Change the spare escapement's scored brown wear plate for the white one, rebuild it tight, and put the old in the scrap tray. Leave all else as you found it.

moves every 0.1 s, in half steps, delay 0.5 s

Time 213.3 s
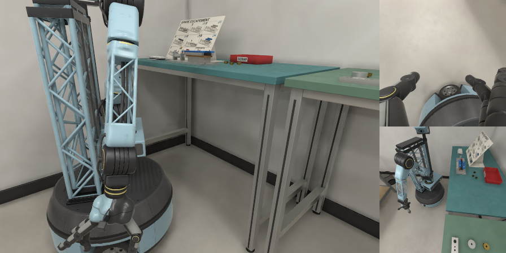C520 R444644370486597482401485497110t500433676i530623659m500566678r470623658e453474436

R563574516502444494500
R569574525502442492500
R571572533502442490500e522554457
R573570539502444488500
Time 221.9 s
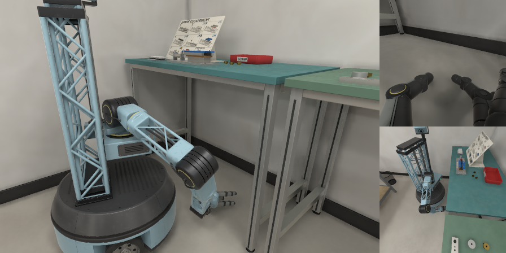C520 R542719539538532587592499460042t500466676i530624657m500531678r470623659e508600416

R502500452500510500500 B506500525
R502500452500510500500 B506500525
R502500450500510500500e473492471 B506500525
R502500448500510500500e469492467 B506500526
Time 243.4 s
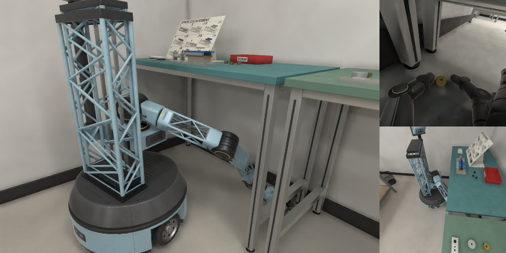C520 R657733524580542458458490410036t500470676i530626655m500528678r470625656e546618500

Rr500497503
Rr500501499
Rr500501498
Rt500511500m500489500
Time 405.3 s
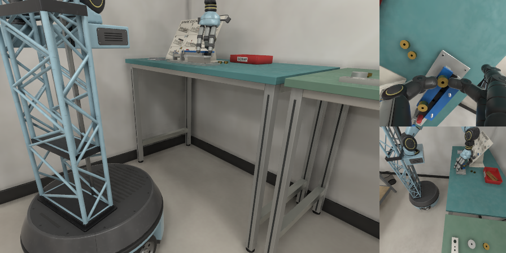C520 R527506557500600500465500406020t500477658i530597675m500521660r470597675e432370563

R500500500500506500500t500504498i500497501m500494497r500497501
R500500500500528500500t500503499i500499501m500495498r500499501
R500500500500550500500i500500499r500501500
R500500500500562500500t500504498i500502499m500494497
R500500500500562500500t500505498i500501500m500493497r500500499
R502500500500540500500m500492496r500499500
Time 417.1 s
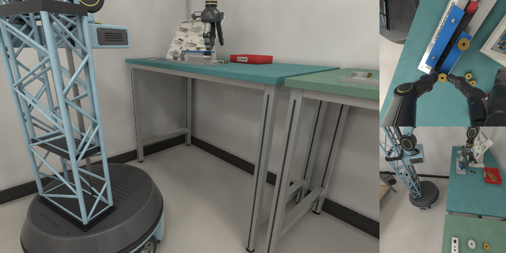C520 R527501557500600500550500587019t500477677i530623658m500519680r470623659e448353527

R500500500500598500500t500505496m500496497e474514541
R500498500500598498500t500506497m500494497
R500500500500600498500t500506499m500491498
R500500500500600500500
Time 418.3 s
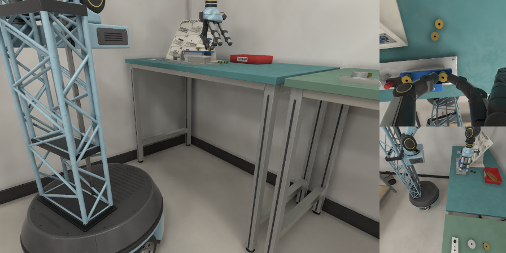C520 R527501557500600501543501410019t500478676i530623658m500521679r470623659e435362552

R500504500500596500500
R500502500500596500500t500503497m500499498
R500500498500596500500t500504497m500498498
R500500500500588500500t500506496m500496497e486546542
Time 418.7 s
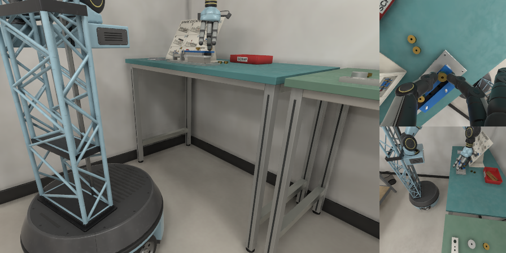C520 R527501556501600500464500407019t500477679i530623658m500520680r470623659e429370564

R498500500500556500500t500508495m500494497
Rt500509496m500492498
Rt500510497m500490498
hold
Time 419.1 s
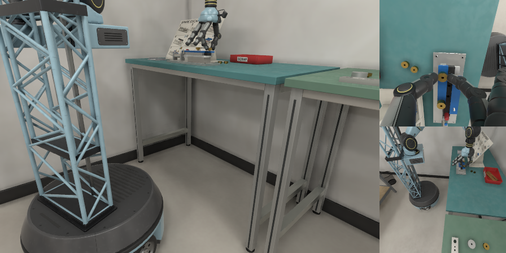C520 R527501557501600500412500452020t500477676i530623658m500520678r470623659e425379574

Rt500501501i500503498m500499500r500503497
Rt500501500i500501499r500501499
Rt500500499i500499500m500500499r500501500
Rt500500499i500499501m500501499
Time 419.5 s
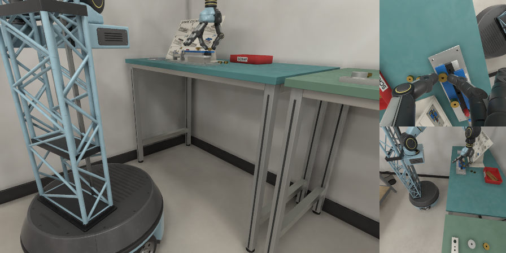C520 R527501557501600500403501476019t500478675i530623658m500520678r470623659e424383577

R500500500500498500500t500500499i500498502r500501499
R500498500500488500500t500499499i500497503m500502500r500500501
R500496500500470500500t500498499i500499501m500503500r500498502
R500494498500442500500i500501499m500502500r500500501
R500494500500420500500m500502500
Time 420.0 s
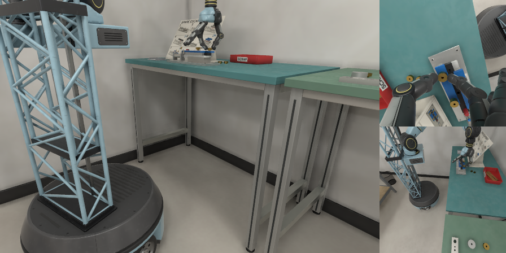C520 R527501557501600500403501475021t500477676i530623658m500521678r470622659e424383577

R500494500500408500500t500499501i500502498m500502500r500503498e516460461
R500496500500404500500t500499501
R500498500500404500500t500499501r500502498
R500500500500404500500t500499501i500501499
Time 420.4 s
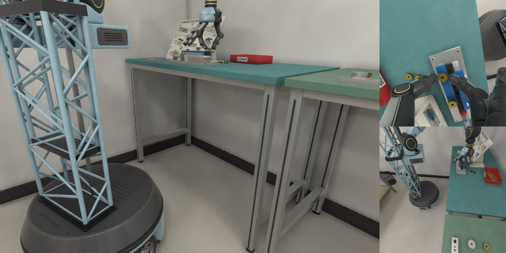C520 R527501557501600500406501465024t500476675i530622660m500522678r470623659e424381576

R500500500500402500500
R500498500500402500500r500503497
R500498500500402500500e520472457
R500498500500402500500
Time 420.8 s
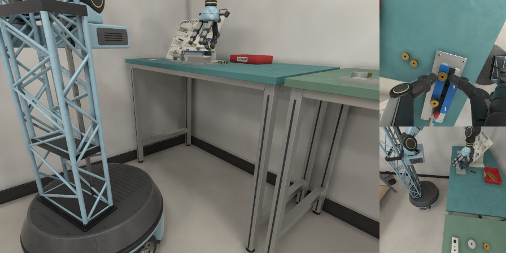C520 R527500557501600500445500417028t500474675i530624658m500525678r470624658e427373567

R500500500500402500500
R502498498500400500500
R500498500500400500500
R500500502500398500500
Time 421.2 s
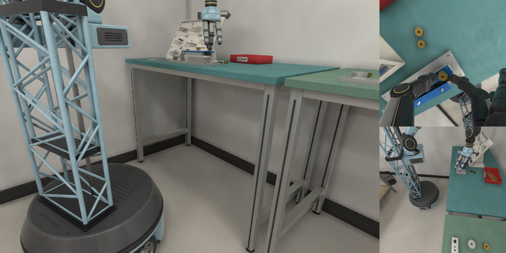C520 R527500556500600500522500402029t500473676i530625657m500525678r470622659e433363555

R498500500500398500500
R500498500500400500500e519486463
R500498500500400500500
R500500500500398500500
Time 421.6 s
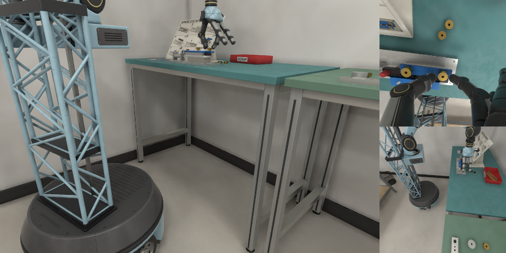C520 R527500556500600500575500434029t500473676i530625657m500525678r470622659e437359547

R500500498500398500500
R500500498500402502500
R500498500500404502500
R500498500500404500500
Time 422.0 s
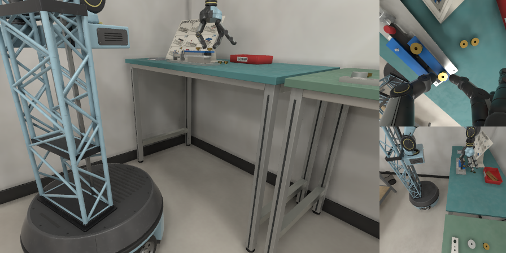C520 R527500557500600500599500511029t500473676i530625657m500525678r470622659e442355537

R500500500500402500500e515494473
R500500502500402500500
R500500502500404500500
R500500498500404500500
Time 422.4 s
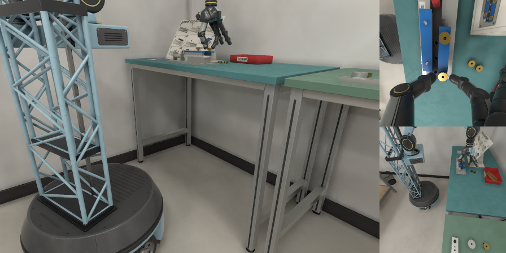C520 R527500556500600500572500569029t500473676i530625657m500525678r470622659e446353531

R500504500500402500500
R500508502500402500500
R500508500500424500500
R500502498500462500500
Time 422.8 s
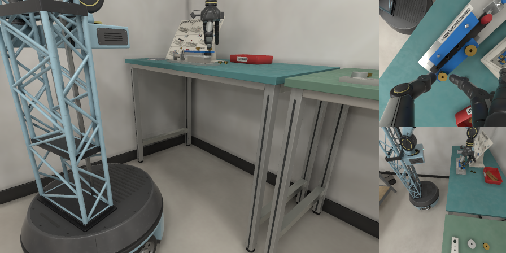C520 R527500557500600499501501600029t500473676i530625657m500525678r470622659e450352523

R500500500
hold
hold
Rt500506500i500502499m500491500r500505496
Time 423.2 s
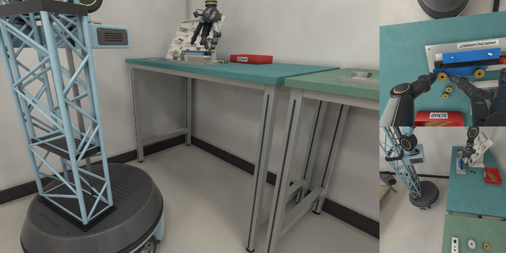C520 R527501557500600499442501582029t500473676i530625657m500525678r470622659e454352518

hold
hold
Rt500506500m500494500
Rt500508499m500490499
Rt500511497m500487497
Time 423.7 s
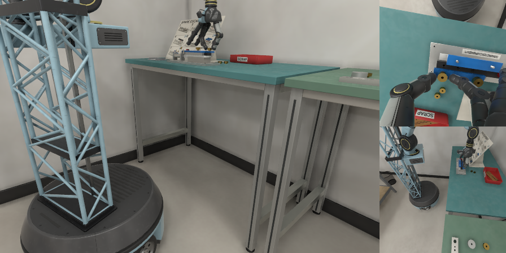C520 R527501557500600499429501571029t500473676i530625657m500525678r470622659e455352516

Rt500513496m500484495
Rt500515495m500481493
Rt500516493m500480492
hold
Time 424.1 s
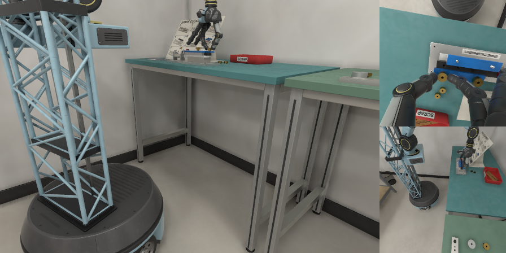C520 R527501556500600499429501571020t500477677i530625656m500520680r470626655e455352516

hold
R498502500500540500500e491502518
R498502500500580500500
R498502502500600500500
R498502500500602500500t500502500m500496498
R498502500500600500500t500503500m500493497
R498502500500600500500t500504499m500490495
R500502500500600500500t500506498m500487494e481508537
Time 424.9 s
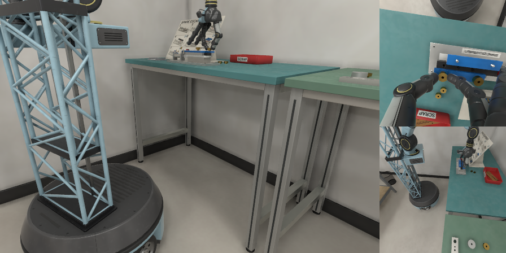C520 R527501556500600499437501577019t500478676i530625656m500520680r470627655e454352518

R500500500500600500500t500508497m500484493
R500500500500598500500t500510496m500482493
R500500498500598500500
R500500498500600500500
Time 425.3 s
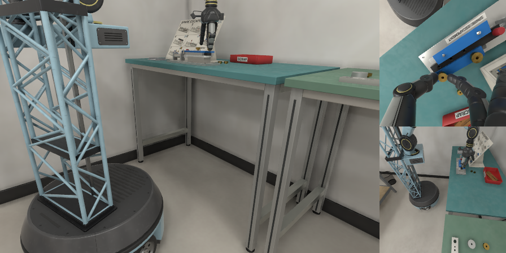C520 R527501556500600500513500599020t500477677i530625656m500520679r470627655e449353525

R500500498500600500500e476510539
R498500498500598500500t500502500m500495500
R498500500500598500500m500493500
R498500498500600500500t500504500m500490500
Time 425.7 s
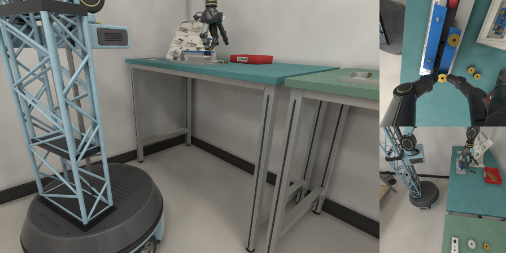C520 R527501557499600500575500566018t500478676i530625656m500519678r470627655e446354533

R500502500500600500500t500505499m500486498
R500502500498598500500t500507498m500484495e474522549
R498502500498598500500t500508497m500483493
R498502502500598500500
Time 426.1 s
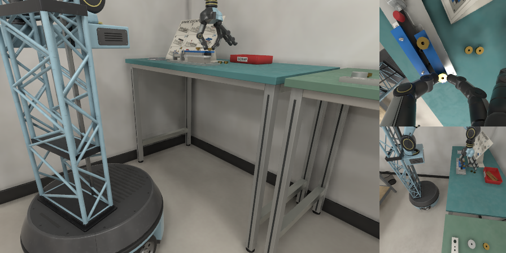C520 R527501557499600501600501508018t500478676i530625656m500520678r470627655e442356539

R498502502500600500500t500502499m500497497
R498502502500600500500t500503498m500497496e474532553
R500502502500598500500t500504497
R500502500500598500500t500505497m500493496
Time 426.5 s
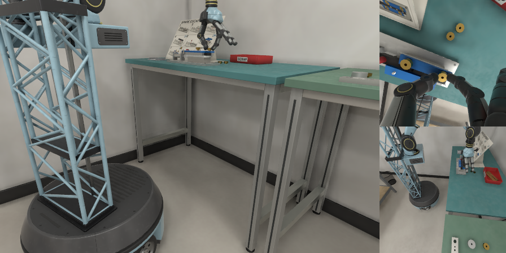C520 R527501556500600500574500433018t500478677i530625656m500519681r470627655e436361550

R500500498500598500500t500506497m500488495
R500500500498598500500t500506498m500485495
R500500500498596500500e478546551
R500500500500594500500
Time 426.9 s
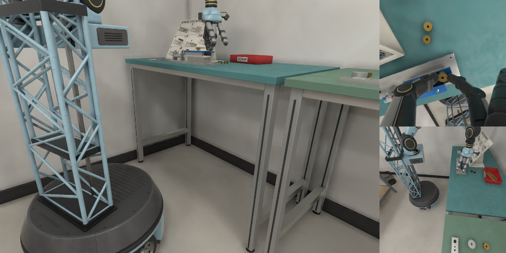C520 R527501557500600501519501402019t500478676i530625656m500520679r470627655e433365557

R500500500500594500500t500502501m500494500
R500500500500588500500t500503502m500492501e484544541
R500500500500556500500m500490500
R500502500500522500500t500506500m500486498
